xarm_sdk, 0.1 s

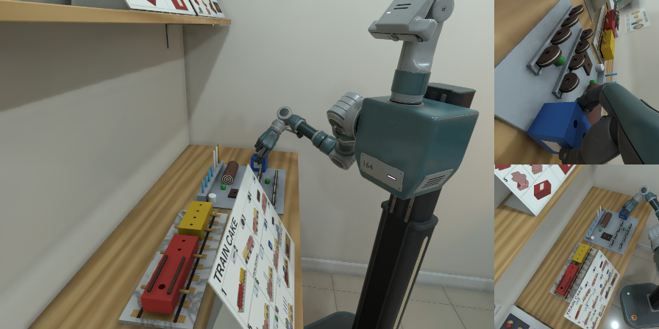R 111 -604 66, 37 -33 -87, 67 75 1, 52, tips 15 12 125, 24 80 126, 6 80 125, -10 42 58, -21 41 53. Base. Camera 707 475 615, -40 -81 -43, -90 43 3
arm.set_servo_cartesian([110.7, -604.4, 65.6, 179.6, 29.9, 138.0])
arm.set_gripper_position(463)
arm.move_thumb(15.0, 12.5, 124.5)
arm.move_index(23.9, 79.6, 125.7)
arm.move_middle(6.0, 80.0, 125.2)
arm.move_ring(-9.6, 41.6, 57.7)
arm.move_little(-21.5, 40.9, 52.6)
base.move(0.0, 0.0, 0.0)

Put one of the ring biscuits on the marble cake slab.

arm.set_servo_cartesian([110.6, -604.4, 65.9, 179.7, 29.8, 138.0])
arm.set_gripper_position(516)
arm.move_thumb(15.0, 9.3, 124.6)
arm.move_index(24.0, 83.0, 125.8)
arm.move_middle(6.0, 83.4, 125.4)
arm.move_ring(-9.7, 41.0, 58.2)
arm.move_little(-20.9, 40.5, 53.0)
base.move(-0.1, 0.0, 0.0)
